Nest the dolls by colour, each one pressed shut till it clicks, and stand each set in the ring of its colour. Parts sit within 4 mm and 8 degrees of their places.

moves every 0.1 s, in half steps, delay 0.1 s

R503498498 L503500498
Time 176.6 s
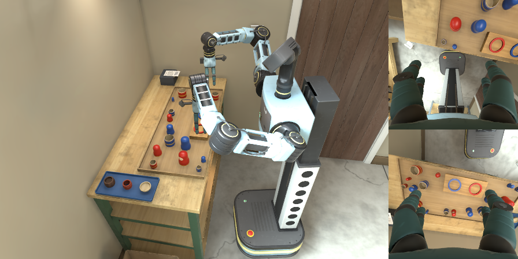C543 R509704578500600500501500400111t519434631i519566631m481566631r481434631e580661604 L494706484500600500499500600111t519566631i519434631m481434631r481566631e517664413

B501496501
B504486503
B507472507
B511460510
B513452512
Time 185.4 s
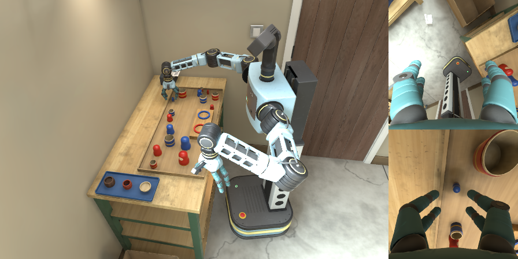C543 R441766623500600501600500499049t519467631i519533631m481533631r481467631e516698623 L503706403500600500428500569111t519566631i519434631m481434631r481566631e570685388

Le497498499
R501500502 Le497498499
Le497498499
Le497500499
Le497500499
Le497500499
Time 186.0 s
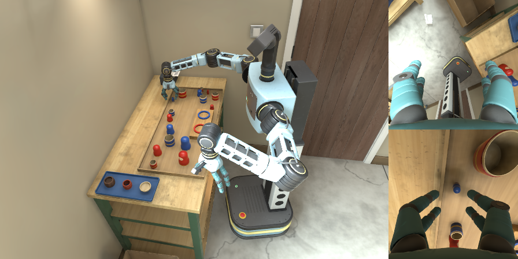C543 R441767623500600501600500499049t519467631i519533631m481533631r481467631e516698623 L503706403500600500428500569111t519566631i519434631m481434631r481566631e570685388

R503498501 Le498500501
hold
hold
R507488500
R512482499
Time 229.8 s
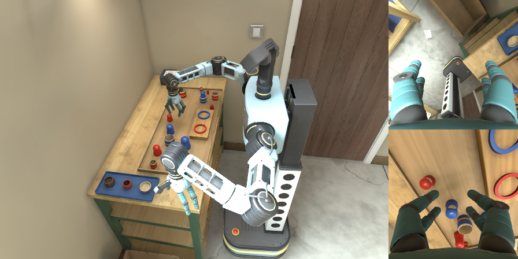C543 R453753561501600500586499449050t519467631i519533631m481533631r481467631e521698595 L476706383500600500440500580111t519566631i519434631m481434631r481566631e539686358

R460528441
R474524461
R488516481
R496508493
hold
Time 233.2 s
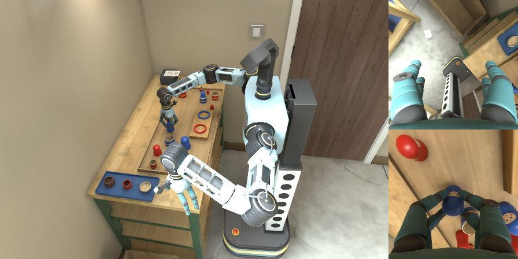C543 R445763548500600500586500449015t520485630i519517631m481517631r481483631e512702585 L476706383500600500440500580111t519566631i519434631m481434631r481566631e539686358

R564444589
R572454603
R578464609
R577472612
R577476612
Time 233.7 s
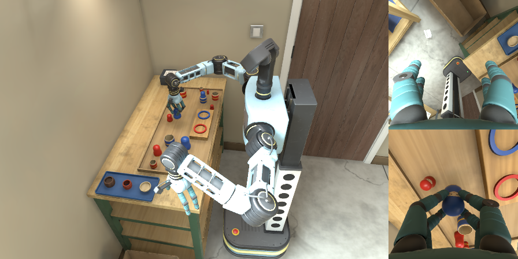C543 R457752566499600500586500449015t520485630i519517631m481517631r481483631e527697600 L476706383500600500440500580111t519566631i519434631m481434631r481566631e539686358

R577480612
R580482612
R580482612
R580482612
R579484610
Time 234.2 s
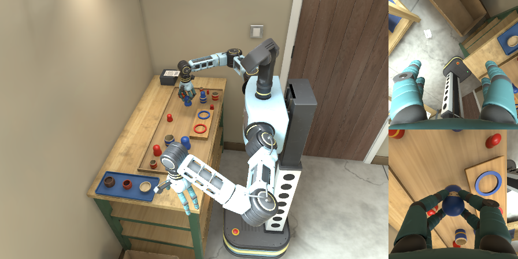C543 R474747590499600499586500449015t520485630i519517631m481517631r481483631e548693609 L476706383500600500440500580111t519566631i519434631m481434631r481566631e539686358

R578486609
R572490600
R562494587
R547502566
R532508544
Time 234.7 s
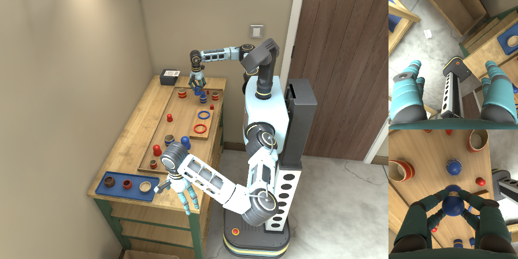C543 R490745613500600499586500449015t520485630i519517631m481517631r481483631e566689611 L476706384500600500440500580111t519566631i519434631m481434631r481566631e539685358

R518508524
Rt498515494i501477489m501476488r501523489
hold
R503500500
hold
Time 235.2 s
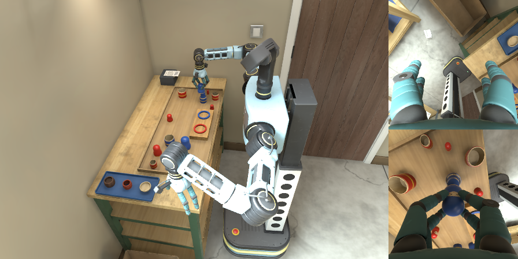C543 R494746619500600500586500449015t519485631i519516631m481517631r481483631e570688611 L476706384500600500440500580111t519566631i519434631m481434631r481566631e539685358

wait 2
R508502509t499521490i501468482m501466481r501532482
R514506520t499524488i501464478m501463477r501535478
R517514523i501464478m501463477r501536478
R514520517i501464478m501463477r501536478
R508526509i501464478m501463477r501536478
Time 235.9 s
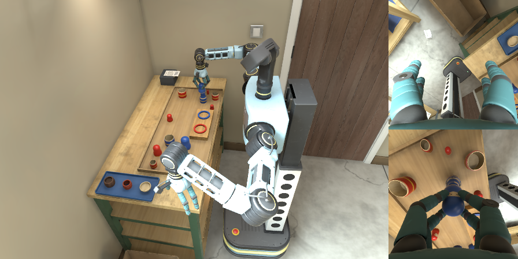C543 R495747622500600500586500449014t519486630i519516631m481516631r481484630e571688611 L476706383500600500440500580111t519566631i519434631m481434631r481566631e539685358

R504530504i501464478m501463477r501536478
R501534501
R501538499
R501536499i501464478m501463477r501536478
R503534500i501464478m501463477r501536478
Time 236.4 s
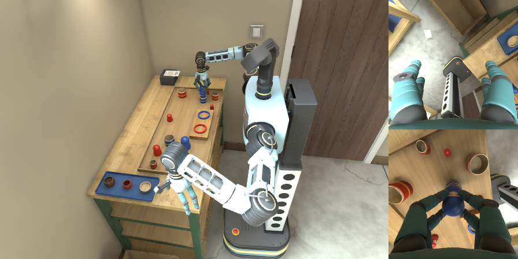C543 R496753623500600500586500449014t519486630i519516631m481516631r481484630e571688611 L476706384500600500440500580111t519566631i519434631m481434631r481566631e539685358

R503528500500500500500i501464478m501463476r501536478
R501522499i501464478m501463476r501536478
R501518499i501464477m501463476r501536477
R501518499i501464478m501464477r501536478
R500514500t498521490i501467481m501467481r501533481
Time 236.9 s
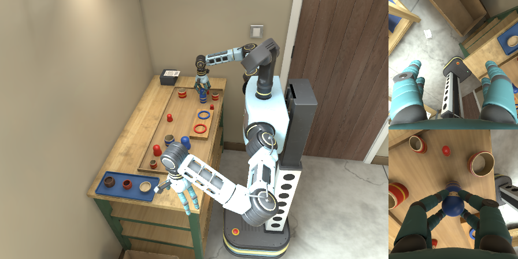C543 R496760623500600499586499449014t520485630i519516631m481516630r481484630e570689611 L476706383500600500440500580111t519566631i519434631m481434631r481566631e539685358

Rt498522489i501466479m501466479r501534479
Rt498523488i501465478m501464477r501536478
Ri501465478m501464477r501536478
Ri502465478m501464477r501536477
Rt498521490i502467481m502467480r502533480
R501500501t498518492i502472485m502471484r502529484
R503488500t498515494i502475488m502475488r502525488
R500474497t498514495i502478490m502477489r502523489
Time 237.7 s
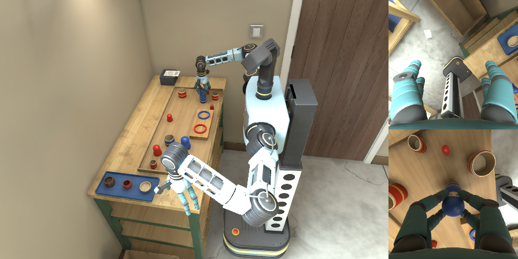C543 R496760623500600500586500449014t519485630i519516630m481516631r481483630e570689611 L476706383500600500440500580111t519566631i519434631m481434631r481566631e539685358

R496458487t499512495i502480491m502479490r502521491
R485448464t499512496i502481492m502480491r502519492
R473448440t499508497i502488495m502486495r502513495
R457454413t499507498i502488496m502487495r502512495
R446464396t499508497i502487495m502486494r502514494
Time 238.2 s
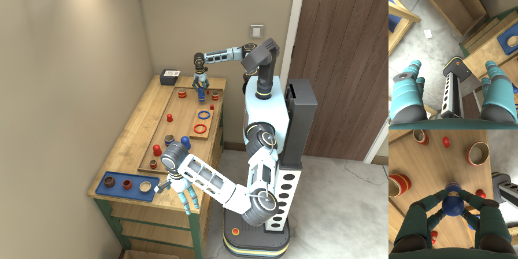C543 R493751616500600500586500449016t519484631i519517631m481517631r481483631e569689611 L476706383500600500440500580111t519566631i519434631m481434631r481566631e539685358

R441472385t499510497i502485495m502484494r502516494
R441478382t499511496i502483493m502482493r502517493
R442482380i502484493m502483493r502517493e418512493
R442486380t499510496i502484493m502483493r502516493e411510486
R441486379i502484493m502483493r502516493e404506479
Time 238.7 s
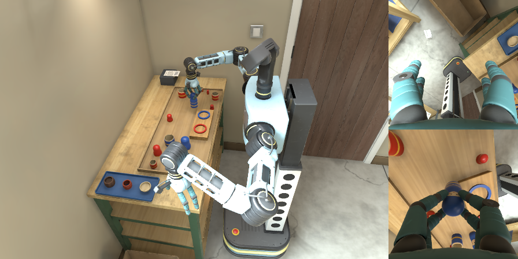C543 R480746591501600500586500449016t519484631i519517631m481517631r481483630e556692611 L476706384500600500440500580111t519566631i519434631m481434631r481566631e539685358

R440488380i502484493m502483493r502516493
R440488380i502484494m502483493r502516494
R441488382i502484494m502483493r502516494
R442488380i502484494m502483493r502516494
R442486380i502484494m502483493r502516494
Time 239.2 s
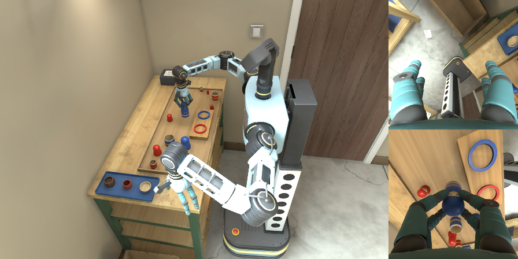C543 R466744565501600500586499449016t519484631i519517631m481517631r481483630e534694604 L476706383500600500440500580111t519566631i519434631m481434631r481566631e539685358

R442488380i502484494m502483493r502516494
R441488382i502484494m502483494r502516494
R441490382i502484494m502483494r502516494
R442492383i503484494m503483493r502516494
R448496392i503484494m503483493r503516494
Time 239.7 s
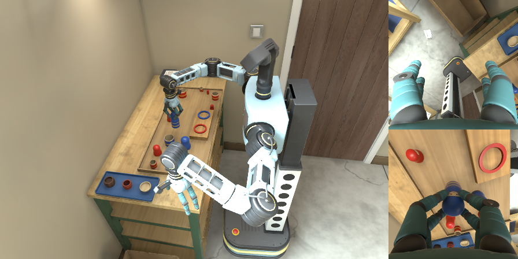C543 R453741539501600500586499449016t519485631i519517631m481517631r481483630e514695589 L476706383500600500440500580111t519566631i519434631m481434631r481566631e539685358

R453500406i503484494m503483493r503516494
R466506430i503484494m503483493r503516494
R478512454i503484494m503483493r503516494
R489510477i503484494m503483493r503516494
R496506493i503484494m503483493r503516494
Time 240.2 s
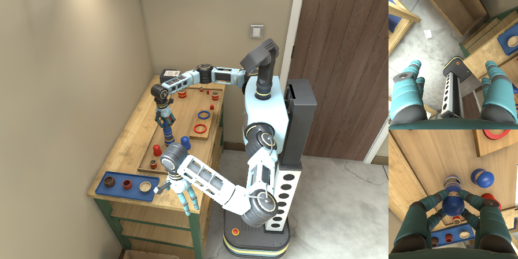C543 R444742522501600500586499449016t519484631i519517631m481517631r481483630e502694572 L476706383500600500440500580111t519566631i519434631m481434631r481566631e539686358

Ri503484494m503483493r503516494
Ri503484494m503483493r503516494
Ri503484494m503483493r503516494
Ri503484494m503483493r503516494
Ri503484494m503483493r503516494
Ri503484494m503483493r503516494
Ri503484494m503483493r503516494
Ri503484494m503483493r503516494
Ri503484494m503483493r503516494
Ri503484494m503483493r503516494
R506502509i503484494m503483493r503516494
R508504511i503484494m503483493r503516494
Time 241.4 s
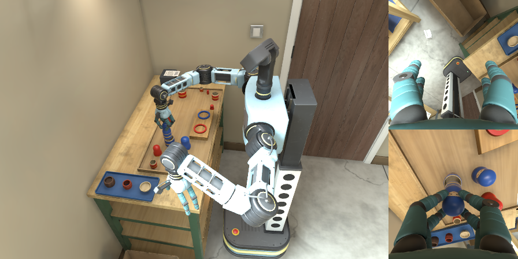C543 R444743521500600500586499449016t519485631i519517631m481517631r481483630e502695571 L476706383500600500440500580111t519566631i519434631m481434631r481566631e539686358

R508510514i503484494m503483493r503516494
R508512511i503484494m503483493r503516494
R506518509i503484494m503483493r503516494
R504524504i503484494m503483493r503516494
R504532501i503484494m503483493r503516494
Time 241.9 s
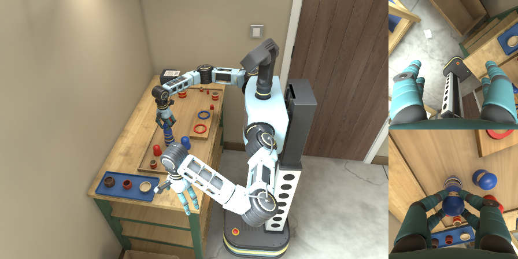C543 R445745523500600500586500449016t519485631i519517631m481517631r481483630e503696573 L476706383500600500440500580111t519566631i519434631m481434631r481566631e539686358

R503536500i503484494m503483493r503516494
R501540501i503484494m503483493r503516494
R501542501i503484494m503483493r503516494
R503540503i503484494m503483493r503516494
R503534503i503484494m503483493r503516494
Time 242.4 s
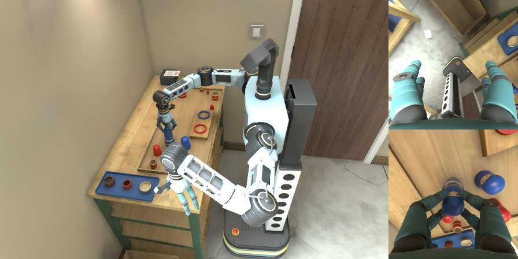C543 R445753523501600500586499449016t519484631i519517631m481517631r481483630e503699573 L476706383500600500440500580111t519566631i519434631m481434631r481566631e539686358

R503524503i503484494m503483493r503516494
R501518501i503484494m503483493r503516494
Ri503484494m503483493r503516494
Ri503484494m503483493r503516494
R504500501i503484494m503483493r503516494
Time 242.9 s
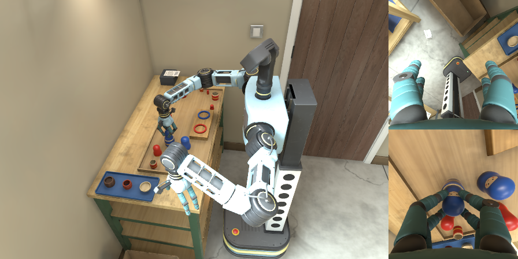C543 R445759523500600500586499449016t519485631i519517631m481517631r481483630e504702572 L476706383500600500440500580111t519566631i519434631m481434631r481566631e539686358

Ri503484494m503483493r503516494
Ri503484494m503483493r503516494
Rt499507498i503488496m503487495r503512496
Rt500502500i501496499m501495499r501504499
Rt500499500i500501500m500501500r500499500
Rt500497500i500503500m500503500r500497500
Rt500495500i500505500m500505500r500495500
Rt499482500i500517500m500517500r500482500
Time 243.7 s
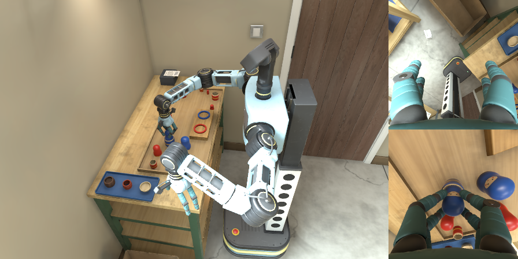C543 R445759523500600500586500449021t519482631i519519631m481519631r481480631e504702573 L476706383500600500440500580111t519566631i519434631m481434631r481566631e539686358

Rt499476499i500522500m500525499r500477500
Rt499483499i500516499m500517499r500485500
Rt500494500i500508500m500508500
Ri500502500m500501500r500499500
Rm500499500
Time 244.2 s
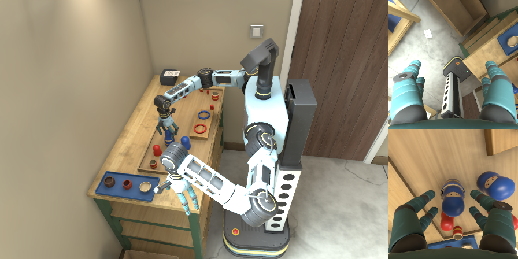C543 R445759523500600500586499449062t519461631i519539631m481540631r481461631e504702573 L476706383500600500440500580111t519566631i519434631m481434631r481566631e539686358

R501498501
R501496501
R501490501
R503482503
R503470503
R503454503
R506434500
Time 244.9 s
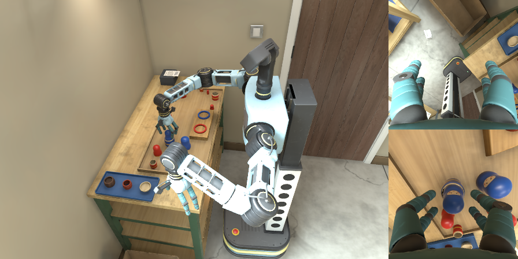C543 R445757523500600500586500449061t519461631i519539631m481539631r481461631e504701573 L476706383500600500440500580111t519566631i519434631m481434631r481566631e539686358

R514418497500498500500e497460506
R540420486500494500500
R570438477500490500500
R592486469500486500500
R601530466500484500500
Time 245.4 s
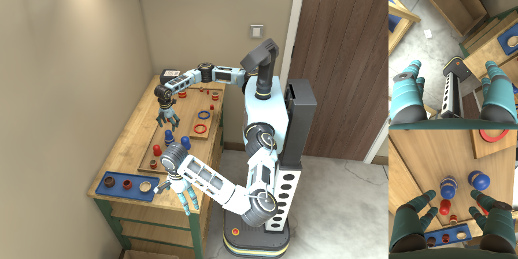C543 R448743522500600500587500451061t519461631i519539631m481539631r481461631e504694576 L476706383500600500440500580111t519566631i519434631m481434631r481566631e539686358

R590564469500486500500
R571572476499488499500
R547566485
R527550493
R513530499
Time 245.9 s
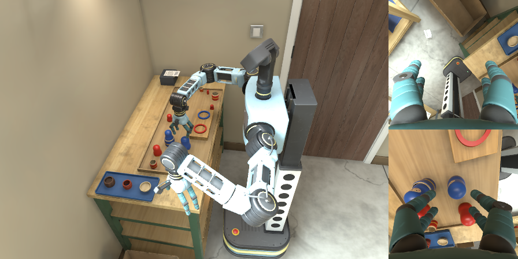C543 R466751515499600500592501460061t519461631i519539631m481539631r481461631e508699580 L476706383500600500440500580111t519566631i519434631m481434631r481566631e539686358

R508514500
R504504501
hold
hold
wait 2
R501510501t500505500i500495500m500495500r500505500
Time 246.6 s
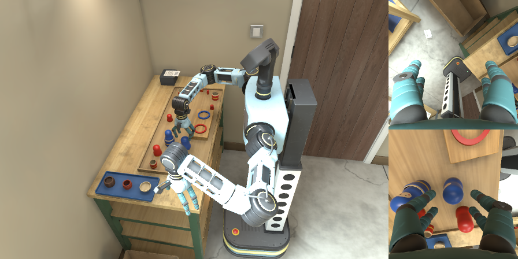C543 R469756515500600500592500461061t519461631i519539631m481539631r481461631e508701581 L476706383500600500440500580111t519566631i519434631m481434631r481566631e539686358

R501520501
R501534501t500505500i500495500m500495500r500505500
R501540501t500505500i500495500m500495500r500505500
R503542503t500505500i500495500m500495500r500505500
R501538501t500505500i500495500m500495500r500505500
